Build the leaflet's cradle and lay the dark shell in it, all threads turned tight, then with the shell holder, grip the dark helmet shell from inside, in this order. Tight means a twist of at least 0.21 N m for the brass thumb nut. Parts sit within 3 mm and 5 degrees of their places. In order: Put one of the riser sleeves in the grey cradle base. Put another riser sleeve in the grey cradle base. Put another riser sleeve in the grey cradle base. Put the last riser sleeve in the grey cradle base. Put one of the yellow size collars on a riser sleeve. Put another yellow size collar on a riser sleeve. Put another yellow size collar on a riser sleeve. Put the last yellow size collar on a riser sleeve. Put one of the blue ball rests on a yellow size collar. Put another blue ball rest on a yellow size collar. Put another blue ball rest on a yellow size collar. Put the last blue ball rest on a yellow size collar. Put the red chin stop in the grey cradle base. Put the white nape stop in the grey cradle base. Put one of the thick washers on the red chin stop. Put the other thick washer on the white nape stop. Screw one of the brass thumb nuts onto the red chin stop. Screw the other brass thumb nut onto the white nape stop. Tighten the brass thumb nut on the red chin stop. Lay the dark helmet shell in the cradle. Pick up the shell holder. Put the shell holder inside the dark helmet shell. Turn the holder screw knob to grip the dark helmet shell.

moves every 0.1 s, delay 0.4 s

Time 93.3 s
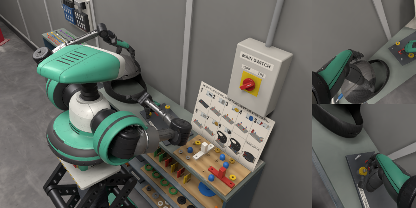C538 R491764558501600499533501594014t517526607i517566608m506544565r490542558l478541552e525703461 L456694600499600500414499449096t515512623i521394624m504394625r487393622l472396602e358671563

Rm500500506r500499503l500499503
Rm500500505
R500492499m500500504r500500502l500500502
R501479498500499500500r500500502
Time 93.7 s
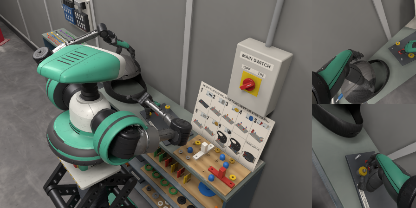C538 R492764558501600499533501594020t517522607i517571608m506543567r490542559l478540553e525703461 L456694600499600500414499449096t515512623i521394624m504394625r487393622l472396602e358671563

R508471491500497500500
R519470479500494500500r500500502l500500502
R530477468500493500500
R537487462500492500500r500500502e529487454
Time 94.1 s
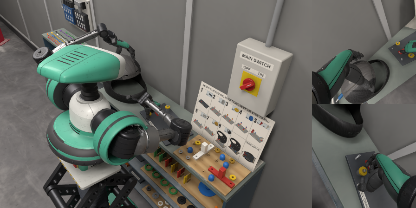C538 R491762558501600499533501594022t516521606i517572608m506543573r490541562l478540556e526702461 L456694600499600500414499449096t515512623i521394624m504394625r487393622l472396602e358671563

R539496459500492500500l501500501e526488449
R540500458500492501500r500499502l501499501e521489446
R539500457499492501500
R540500457499492500500
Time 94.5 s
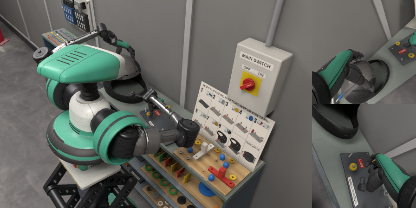C538 R500751549501600499525500597022t516521606i517572607m506544574r490541564l478540559e537697447 L456694600499600500414499449096t515512623i521394624m504394625r487393622l472396602e358671563

R540500458500492500500
R539500458500493501500
R539500458499493501500
R539500458499492500500e496486457
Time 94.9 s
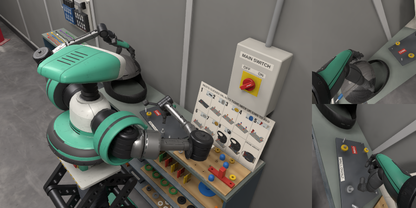C538 R516751531501600500514500599022t516521606i517572607m506544574r490540566l479539560e544692425 L456694600499600500414499449096t515512623i521394624m504394625r487393622l472396602e358671563

R540500458500492500500e494485460
R540500458500492500500
R539500458499492500500
R539500459499492500500
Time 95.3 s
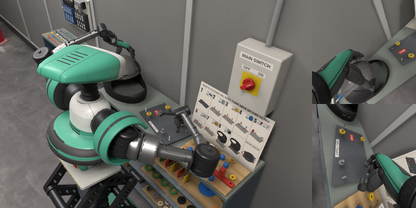C538 R533751514501600500503500600022t516521606i517572607m506544574r490540566l479539560e544688405 L456694600499600500414499449096t515512623i521394624m504394625r487393622l472396602e358671563

R539500458500492500500
R539500458500492500500
R539500458499492500500
R538500458499492500500
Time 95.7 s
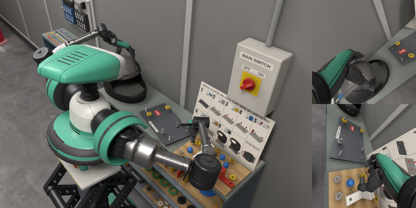C538 R549750497501600500492500600022t516521606i517572607m506544574r490540566l479539560e540684391 L456694600499600500414499449096t515512623i521394624m504394625r487393622l472396602e358671563

R538500459500492500500
R539500459500492500500
R539503459499492500500e501498502
R538507459499492500500
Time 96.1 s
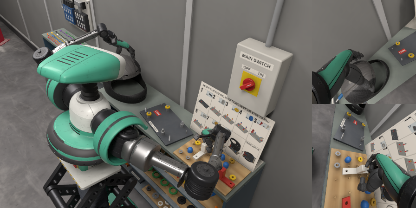C538 R566751479501600500481500598022t516521606i517572607m506544574r490540566l479539560e536683383 L456694600499600500414499449096t515512623i521394624m504394625r487393622l472396602e358671563

R533515464499492500500
R525526472499493500500
R517530482500494500500
R509528491500496500500
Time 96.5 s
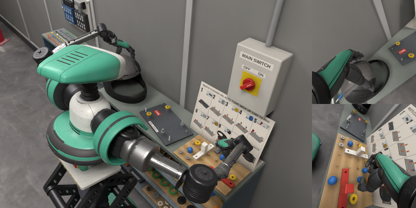C538 R582751462501600500470500595022t516521606i517572607m506544574r490540566l479539560e536682383 L456694600499600500414499449096t515512623i521394624m504394625r487393622l472396602e358671563

R503520497499497499500
R500509499
hold
hold
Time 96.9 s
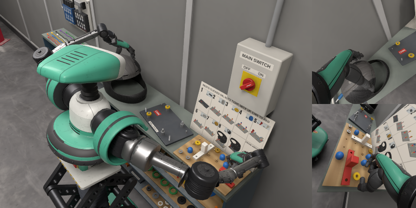C538 R591762452500600501461499592022t516521606i517572607m506544574r490540566l479539560e538688389 L456694600499600500414499449096t515512623i521394624m504394625r487393622l472396602e358671563

R500500500
hold
hold
hold
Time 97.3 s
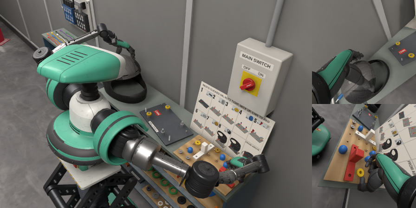C538 R592765451501600500459501591022t516521606i517572607m506544574r490540566l479539560e539688390 L456694600499600500414499449096t515512623i521394624m504394625r487393622l472396602e358671563

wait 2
R499506500500500501500
R499511501
R499512501
R500508501
R500507500
R500506499
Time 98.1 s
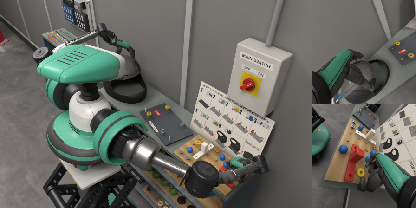C538 R592768451500600499459500591022t516521606i517572607m506544574r490540566l479539560e539690391 L456694600499600500414499449096t515512623i521394624m504394625r487393622l472396602e358671563

R500504499
R500504499500500500500
hold
R500503499i500500502
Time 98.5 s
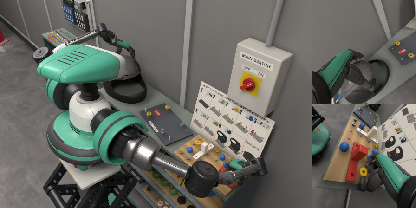C538 R592770452500600500459500591022t516521606i517572607m506544574r490540566l479539560e539691393 L456694600499600500414499449096t515512623i521394624m504394625r487393622l472396602e358671563

Rt501502501i500498502
Rt501505501i500496501
hold
Ri500496501
Ri500496501
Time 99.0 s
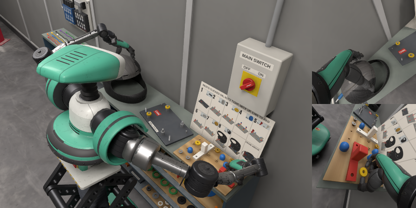C538 R592771452500600500459500591022t516521606i517572607m506544574r490540566l479539560e539691393 L456694600499600500414499449096t515512623i521394624m504394625r487393622l472396602e358671563

Rt500502500i500496501
Rt500503500i500496501
Rt500499500i500500501
Rt500501499i500498499m500500499r500500498l500500499
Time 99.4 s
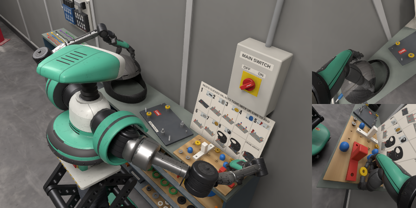C538 R592770452500600500459500591015t517525606i517567607m506544574r490540566l479539560e539691393 L456694600499600500414499449096t515512623i521394624m504394625r487393622l472396602e358671563

Rt500502499i500497499m500500497r500500497l500500497
Rt501504499l501500497
R500498499m500500497r500500497
R500492499i500496500m500500497r500500497l501501497
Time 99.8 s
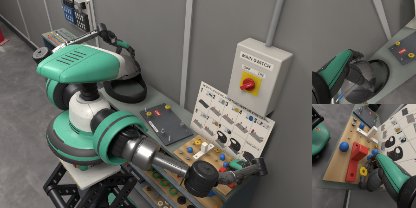C538 R592771452500600500459500591014t517525606i517566607m506544574r490540566l479539560e539691393 L456694600499600500414499449096t515512623i521394624m504394625r487393622l472396602e358671563

R499483500500502500500
R498476502500505500500m500500497r500500497l500500498
R495467508500508500500t499502499m500500497l500500498e497482484
R490461516500510500500
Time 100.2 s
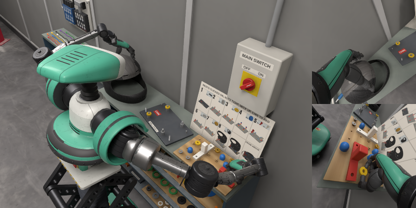C538 R592770452500600500459500591012t518527606i517566608m506544570r491540562l479539556e539691392 L456694600499600500414499449096t515512623i521394624m504394625r487393622l472396602e358671563

R482466529501512500500i501495498m500501498r499501498l500501499
R476476540501513501500
R472487547500514501500
R470495549500514500500
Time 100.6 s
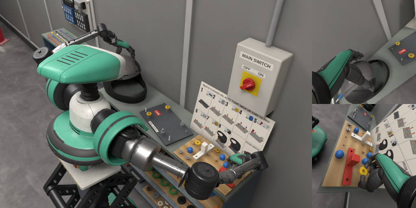C538 R589757455500600500469500595012t517527606i517566608m506544566r491540559l479540553e537684386 L456694600499600500414499449096t515512623i521394624m504394625r487393622l472396602e358671563

R469499550501514500500i501496498m500500499r500502499l500501499
R469499550501514500500
R469500550500514500500e510499520
R469500550500513500500
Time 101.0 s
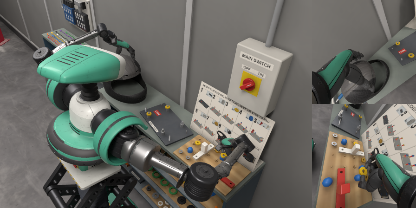C538 R578751473500600499488501599013t517527606i518566608m506545565r490541558l479540553e537682384 L456694600499600500414499449096t515512623i521394624m504394625r487393622l472396602e358671563

R469499551501514500500
R469500550501514500500
R469499550501514500500
R469500550500514500500
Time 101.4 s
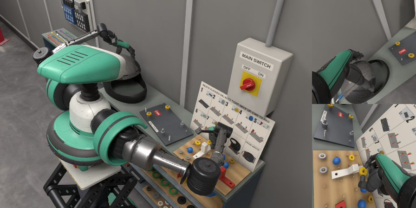C538 R566751494500600499507501600013t517527606i518566608m506545564r490542557l478541552e541683392 L456694600499600500414499449096t515512623i521394624m504394625r487393622l472396602e358671563

R469500550500514500500e505508547
R470501549500514500500e502508550
R473503545501513500500e499508549
R475508539500512499500
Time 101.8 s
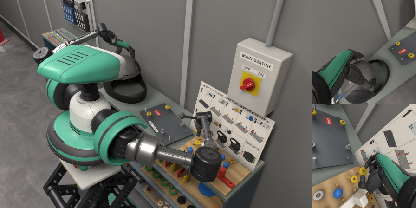C538 R553751515500600500526500596013t517527606i518566608m506545564r490543557l478541552e544686408 L456694600499600500414499449096t515512623i521394624m504394625r487393622l472396602e358671563

R483513528500510499500
R489515517500507500500
R496511507
hold
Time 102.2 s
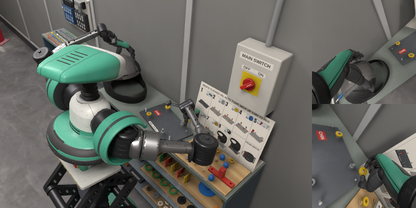C538 R541752533500600500544500590013t517527606i518566608m506545564r490543557l478541552e544689428 L456694600499600500414499449096t515512623i521394624m504394625r487393622l472396602e358671563

hold
R500500499
hold
hold
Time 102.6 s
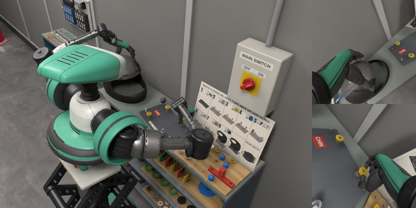C538 R538756538500600500549500587013t517527606i518566608m506545564r490543557l478541552e543692434 L456694600499600500414499449096t515512623i521394624m504394625r487393622l472396602e358671563

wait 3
R501504499
R502508498
R502509498
R501506499
R500505500
R499505500
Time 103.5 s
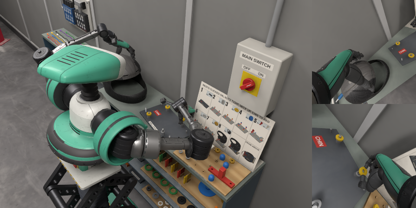C538 R539758538500600500549500587013t517527606i518566608m506545564r490543557l478541552e542693433 L456694600499600500414499449096t515512623i521394624m504394625r487393622l472396602e358671563

R500503500
hold
hold
R500502500
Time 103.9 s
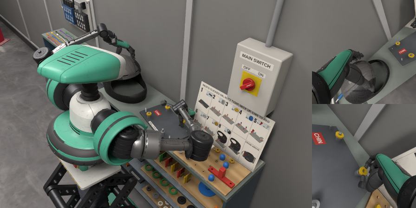C538 R539760537500600500549500587013t517527606i518566607m506545564r490543557l478541552e542694433 L456694600499600500414499449096t515512623i521394624m504394625r487393622l472396602e358671563

R500505500
R500507500
R500507500
hold
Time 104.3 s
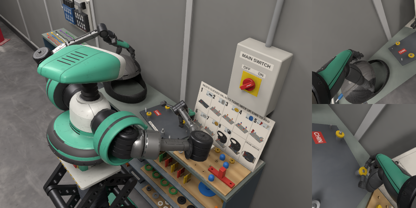C538 R539761537500600500549500587013t517527606i518566607m506545564r490543557l478541552e542695434 L456694600499600500414499449096t515512623i521394624m504394625r487393622l472396602e358671563

hold
hold
Rt500501500i500498499
Rt500499500i500499500
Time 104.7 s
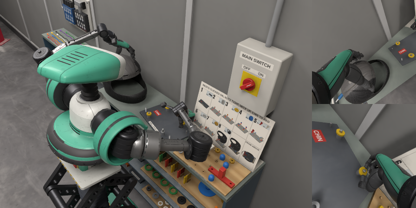C538 R539764538500600500549500587013t517527606i518566607m506545564r490543557l478541552e542696434 L456694600499600500414499449096t515512623i521394624m504394625r487393622l472396602e358671563

Ri500501500
Rt500498500i500502500
Rt500498500i500502500
Rt500497500i500503500
R500500500t499496500i499504500m500499504r500500502l500499502
Ri499504500m500500506l500500503
Rm500500506r500497504l500499504
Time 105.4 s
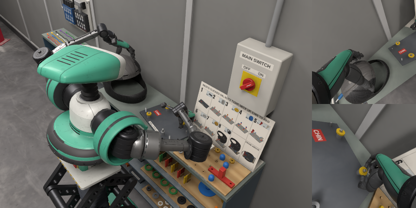C538 R539764537500600500549500587016t517525606i518568607m506545564r490543557l478541552e542696434 L456694600499600500414499449096t515512623i521394624m504394625r487393622l472396602e358671563

Rm500500506r500497504
R500494498500501500500r500499503
R500484496500502500500r500500502l500500502
R500480486500504500500r500500502
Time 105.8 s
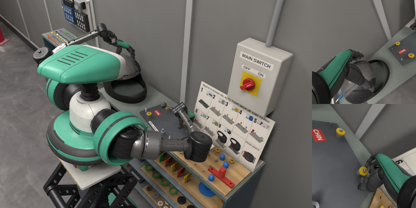C538 R539764537500600500549500587022t516521606i517572607m506544570r490542560l478541555e542696434 L456694600499600500414499449096t515512623i521394624m504394625r487393622l472396602e358671563

R501485469500507500500m500500501r500500502e506491473
R504492456500510500500r500500502l501500501e505492463
R509496452500512500500r500500502e503494459
R517500454499512500500e501495461
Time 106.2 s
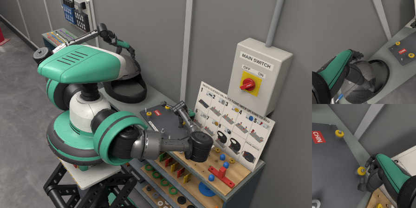C538 R539759535500600500552500586022t516521606i517573607m506544574r490540563l478540557e543694431 L456694600499600500414499449096t515512623i521394624m504394625r487393622l472396602e358671563

R527504459499512500500l500499501e499495465
R532508468499511500500
R531513477499510500500
R524517486499508500500
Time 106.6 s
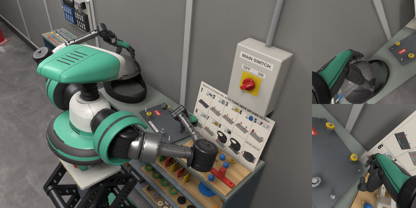C538 R543757517501600500564499577022t516521606i517573607m506544574r490540566l479540558e544691415 L456694600499600500414499449096t515512623i521394624m504394625r487393622l472396602e358671563

R515518493500506500500
R506514497500504500500
R502507499
hold
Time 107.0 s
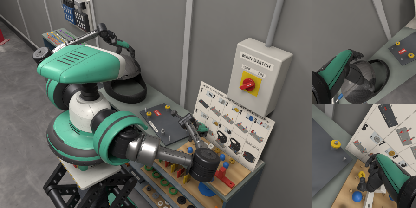C538 R556763506500600499575500566022t516521606i517573607m506544574r490540566l478539559e543691407 L456694600499600500414499449096t515512623i521394624m504394625r487393622l472396602e358671563

hold
hold
hold
hold
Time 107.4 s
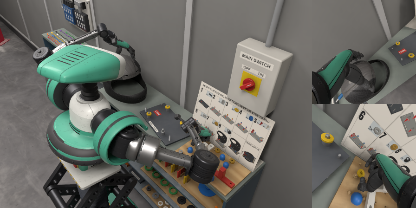C538 R557765506500600499577500564022t516521606i517573607m506544574r490540566l478539559e543693407 L456694600499600500414499449096t515512623i521394624m504394625r487393622l472396602e358671563

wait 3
R501503499500498500500
R502506498500496501500
R502510498
R501512499500498500500
R500511500
R500508500
R500504500
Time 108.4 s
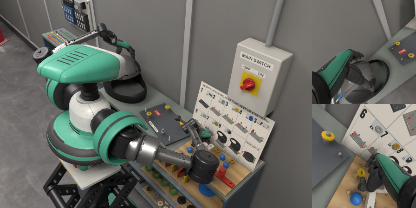C538 R557768505499600499575501566022t516521606i517573607m506544574r490540566l478539559e542693407 L456694600499600500414499449096t515512623i521394624m504394625r487393622l472396602e358671563

hold
Ri500501501
hold
Rt501502500i500498501
